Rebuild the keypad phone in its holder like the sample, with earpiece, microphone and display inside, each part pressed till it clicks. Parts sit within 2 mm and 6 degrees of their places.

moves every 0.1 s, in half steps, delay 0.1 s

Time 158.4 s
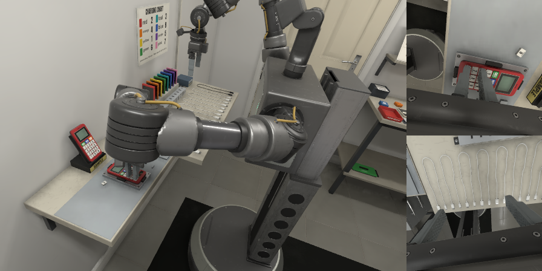C536 R507595498500600500522500598110e566497521 L464652388500600500405500531020e484562334

L467498494500446500500e498490512
L450500489500420500500e498484516
L438498487500402500500e494494518
L436500488500394500500e491510515
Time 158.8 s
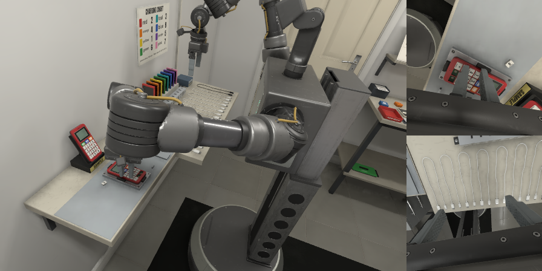C536 R507594498500600500522500598110e566497521 L456651387500600500401500488020e483560337

L438502487500396500500e489518515
L443506488500402500500e488520518
L455516491500426500500
L470524495498452501500
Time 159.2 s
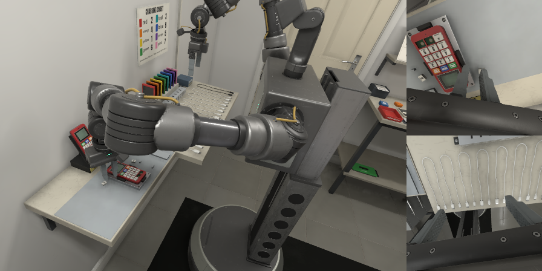C536 R507594497500600500522500598110e566497521 L443653384501600500436501423020e481564340

L486522497499476503500
L495514498501490502500
hold
L500502500
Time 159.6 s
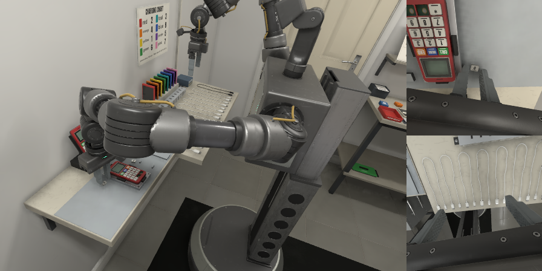C536 R507594498500600500522500598110e566497521 L441656384500600500446500416020e480567341

hold
hold
hold
L502502499
L502506499
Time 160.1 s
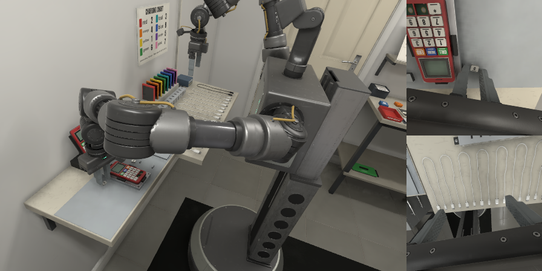C536 R507594498500600500522500598110e566497521 L441656384500600500445500416020e480567341

L500512500
L500514500
L500512500
L500508500
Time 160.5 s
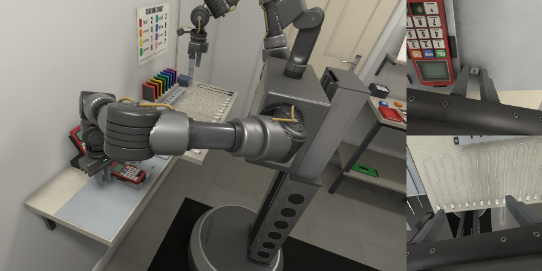C536 R507594498500600500522500598110e566497521 L441659384500600500445500416020e480569341

hold
L500502500
L500500500500500500491
hold
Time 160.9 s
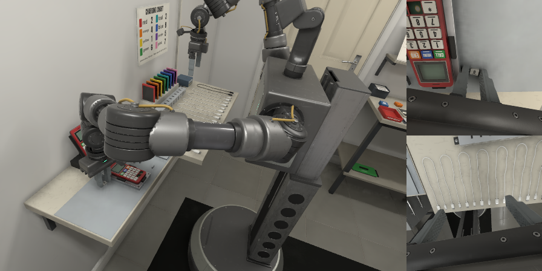C536 R507594498500600500522500598110e566497521 L441660384500600500445500416018e480569341

hold
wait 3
L503494501500506500500
L505486502500516500500
L514470503500540500500
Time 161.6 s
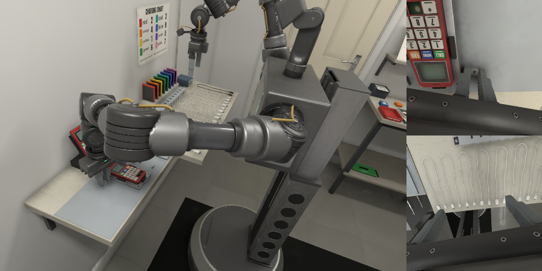C536 R507594498500600500522500598110e566497521 L441659384500600500443500418014e480568341

L522456506500566500500
L530460509500592500500e512454497
L535474511500606500500
L538486512500612500500
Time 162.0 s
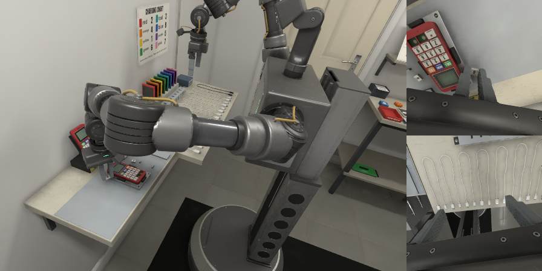C536 R507594498500600500522500598110e566497521 L447651385500600500406500466014e482560340

L537494510500612500500
L539500510500614500500
L537500510500614500500e507476501
L537500510500614500500
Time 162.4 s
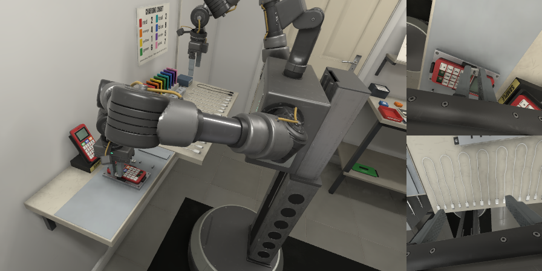C536 R507594497500600500522500598110e566497521 L454651387500600500406500534014e484557339

L537498510500614500500
L539500510500612500500
L537500510500612500500e501500497
L537500510500610500500e500502500
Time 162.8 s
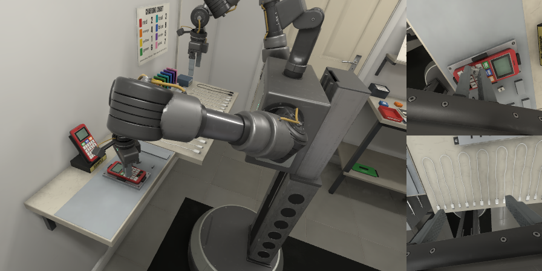C536 R507594498500600500522500598110e566497521 L462651389500600500460500591014e484554339

L533500510500604500500
L525502509500580500500
L520506507499556498500
L512508502499530498500
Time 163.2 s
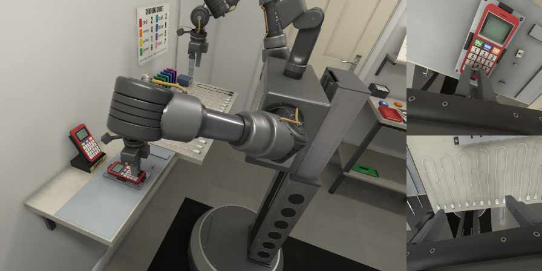C536 R507594498500600500522500598110e566497521 L468651391500600500524500597014e484554339

L504508500500512500500
hold
L500502500
hold
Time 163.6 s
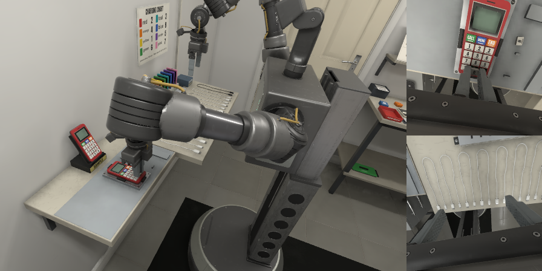C536 R507594497500600500522500598110e566497521 L469652391500600500532500595014e484554339

hold
L500502500
L500504500
L500508500
L500512500
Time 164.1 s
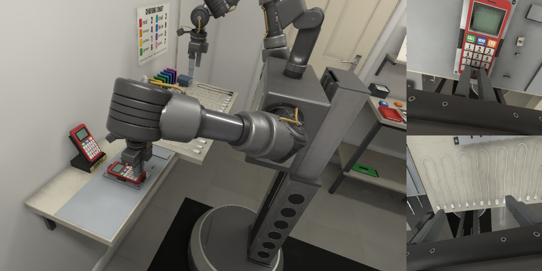C536 R507594498500600500522500598110e566497521 L469653391500600500532500595014e484555339

L500512500
L500508500
hold
hold
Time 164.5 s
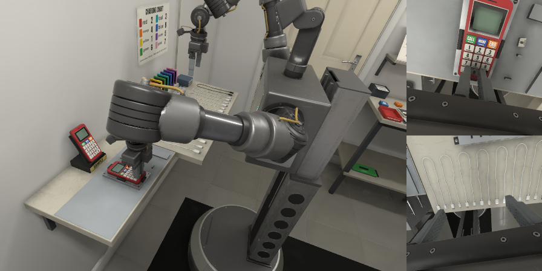C536 R507594498500600500522500598110e566497521 L469654391500600500532500595014e483556340

hold
L500502500500500500506
L500500500
hold
L500500500
L500496500
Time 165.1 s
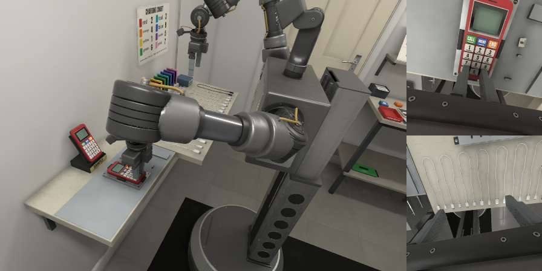C536 R507594497500600500522500598110e566497521 L469654391500600500532500595020e484556339

L500494500
L502494506
L505496513
L507498517
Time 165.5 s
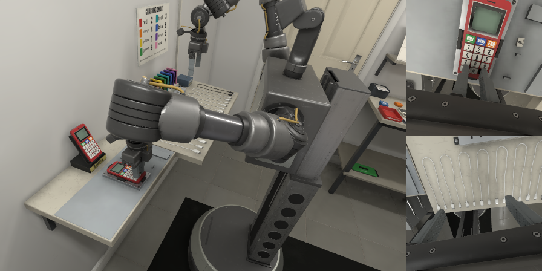C536 R507594497500600500522500598110e566497521 L469653392500600500532500595020e483555340

L504502516
L502508510
L502512504
L500512500
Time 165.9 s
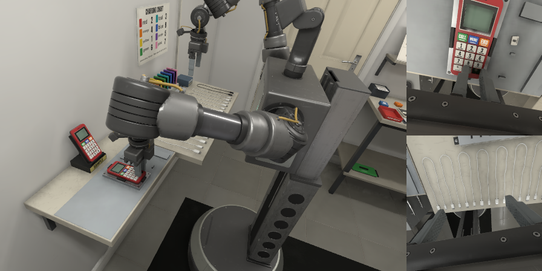C536 R507594498500600500522500598110e566497521 L470654395500600500532500595020e483556342

L500514500
L500514500
hold
hold
hold
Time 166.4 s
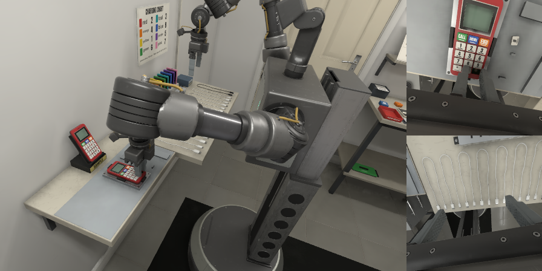C536 R507594498500600500522500598110e566497521 L470654395499600499532501595021e482556342

L500506500
L500500500
L500490500
L497482503502500499496
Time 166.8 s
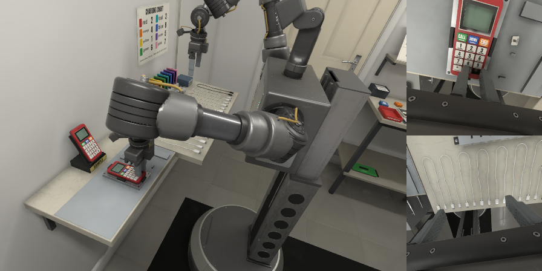C536 R507595498500600500522500598110e566497521 L470654395500600500532500595020e483556342

L491484519502494499500
L480492539500488500500e489492541
L464500563499482498500e481498569
L455504578500478500500
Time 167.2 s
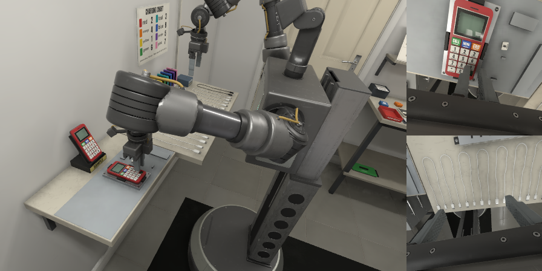C536 R507594497500600500522500598110e566497521 L464652404501600500523500597016e481554349

L459514572500480500500
L469522555500486500500
L482522529500492500500
L494516511501496502500
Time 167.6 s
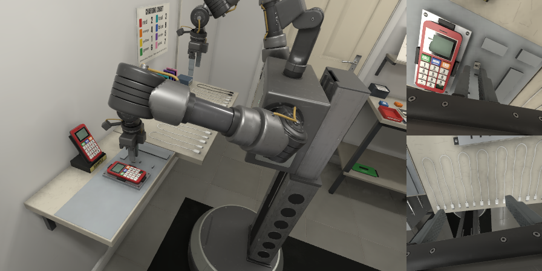C536 R507594498500600500522500598110e566497521 L459655413501600500514500599016e478558362

L500508500
L502504499
hold
hold
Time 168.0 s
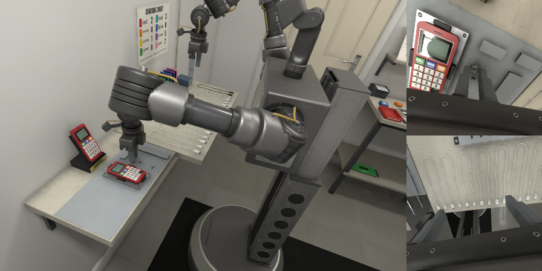C536 R507594498500600500522500598110e566497521 L459656414500600500514500599016e477559362

L500502500500498500500
L500506500
L500510500500498500500
L500514500500498500500
L500512500
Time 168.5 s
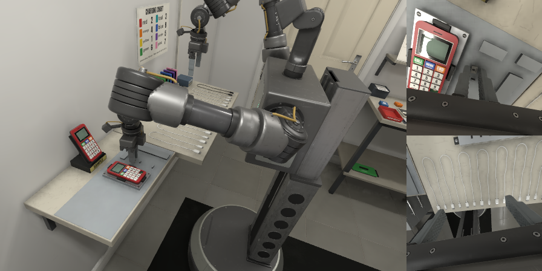C536 R507594498500600500522500598110e566497521 L459658414500600500512500599016e477560362

L500508500
L500504500
hold
hold
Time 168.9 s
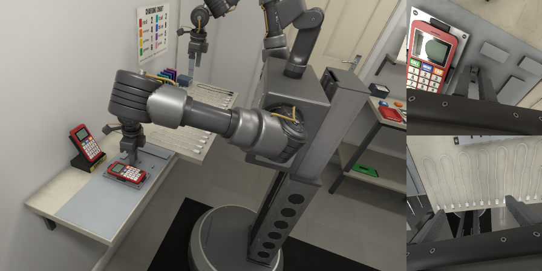C536 R507594498500600500522500598110e566497521 L459660414500600500512500599016e477561362

L500500500500500500492
hold
hold
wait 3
L502492499500506500500
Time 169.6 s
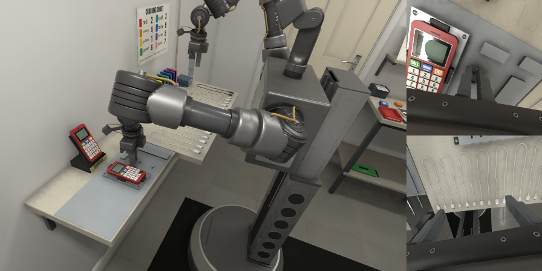C536 R507594498500600500522500598110e566497521 L459660414500600500512500599011e477561362

L504484494500518500500
L511468485500544500500
L517458473500572500500e517454478
L522462465500596500500e520450470
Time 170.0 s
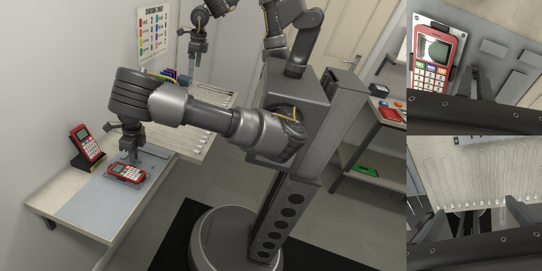C536 R507595498500600500522500598110e566497521 L460654411500600500540500591011e479556359

L525474461500610500500
L526488459499616498500e512488458
L525496457499618498500e510500457
L524502459500614500500
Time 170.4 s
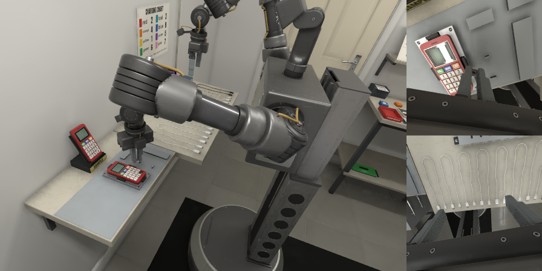C536 R507595498500600500522500598110e566497521 L465651403500600500590500544011e482551351

L523500462500608500500
L522502469500586500500e507508466
L515504478500560500500e502518473
L508508488499534498500
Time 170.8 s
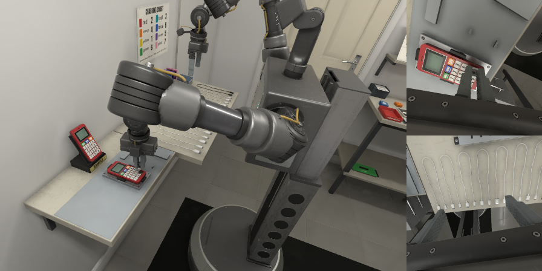C536 R507594498500600500522500598110e566497521 L469651396500600500597500478011e483552344

L501510497
L500506500500502500500
hold
hold
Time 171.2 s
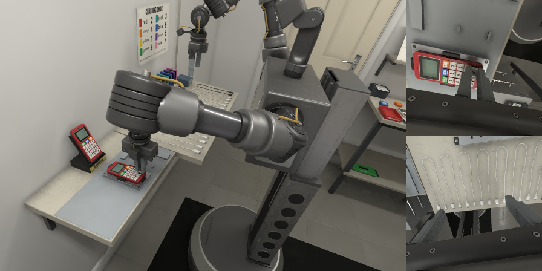C536 R507595498500600500522500598110e566497521 L470652395500600500595500468011e483553343

L500500500
hold
L500502500
L500502500
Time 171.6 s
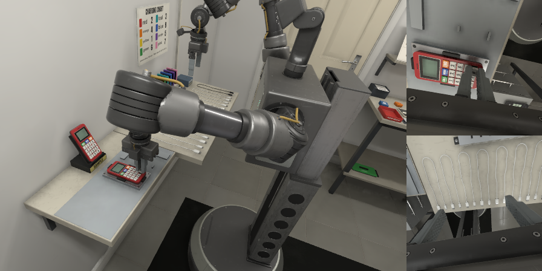C536 R507594498500600500522500598110e566497521 L470652395500600500595500468011e483553343

L500506500
L500510500
L500512500
L500510500
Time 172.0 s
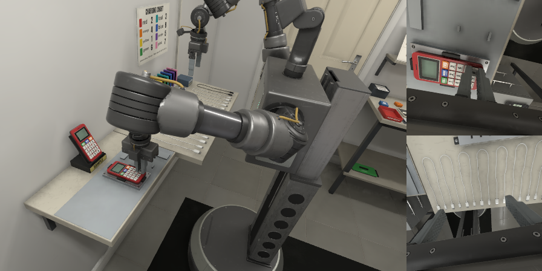C536 R507594498500600500522500598110e566497521 L470654395500600500595500468011e482555344

hold
hold
hold
L500502500500500500506
hold
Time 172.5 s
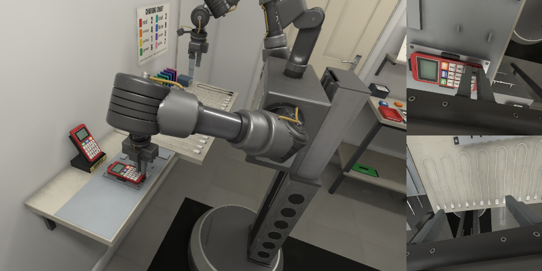C536 R507594498500600500522500598110e566497521 L470654395500600500595500468011e482555344

L500500500
hold
L500498500
L502494499
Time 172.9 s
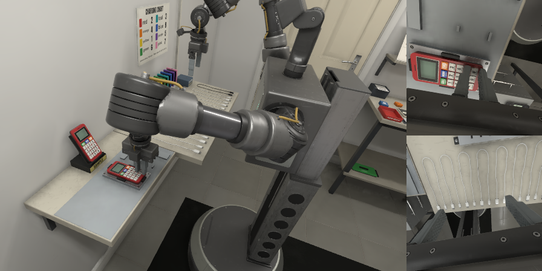C536 R507594498500600500522500598110e566497521 L470654395500600500595500468017e482555343

L506494499
L512496497
L513498495
L513500495
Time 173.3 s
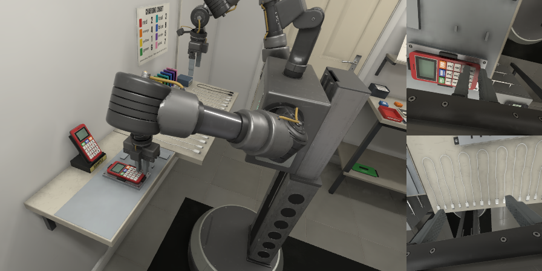C536 R507594498500600500522500598110e566497521 L472653395500600500595500468017e483554343

L507506497
L504514498
L502514499
L502514499
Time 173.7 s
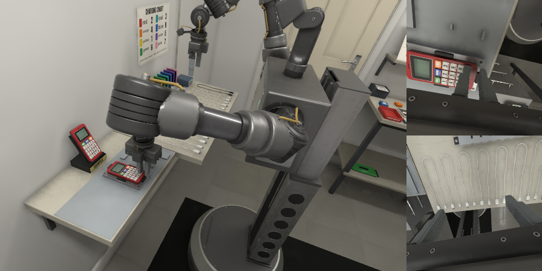C536 R507594498500600500522500598110e566497521 L473654395499600500595501468017e483555342

hold
hold
hold
L502506499
L500496500498500496540
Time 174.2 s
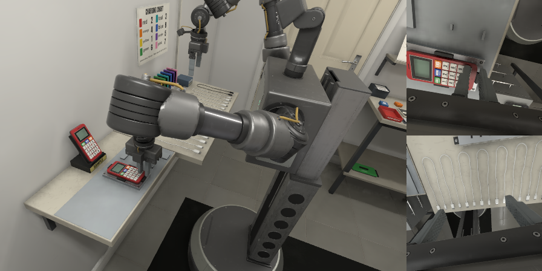C536 R507595498500600500522500598110e566497521 L473654395499600500595501468017e483555342

L498468501499500498540
L496434502499500498540
L490406502500500500540
L483396505500500500540e530434500
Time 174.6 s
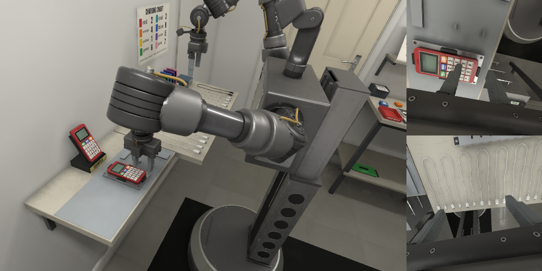C536 R507594497500600500522500598110e566497521 L472643395500600500595500468059e486548341

L477402508500500500540e531436506
L475418508499500498536
L483446505
L491470504500500500500
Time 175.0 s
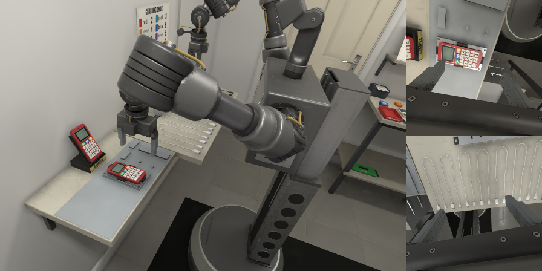C536 R507594498500600500522500598110e566497521 L467626396500600500595500468110e491537342

hold
hold
L500500500
hold
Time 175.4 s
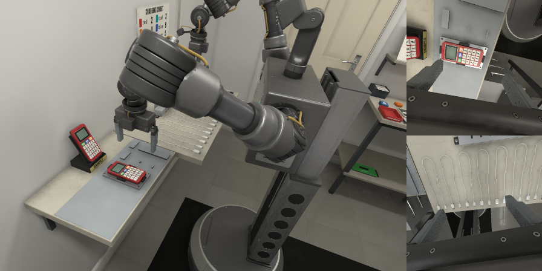C536 R507594497500600500522500598110e566497521 L467625396500600500595500468110e491537343

hold
hold
hold
hold
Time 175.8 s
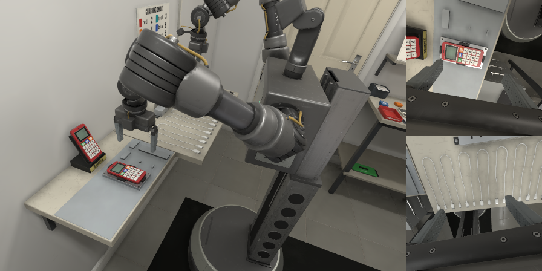C536 R507594498500600500522500598110e566497521 L467624396500600500595500468110e491537343

hold
hold
hold
hold
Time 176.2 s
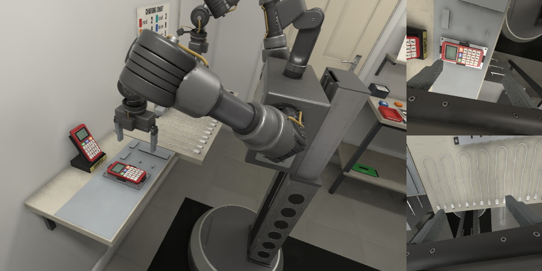C536 R507594497500600500522500598110e566497521 L467625396500600500595500468110e491537343

done
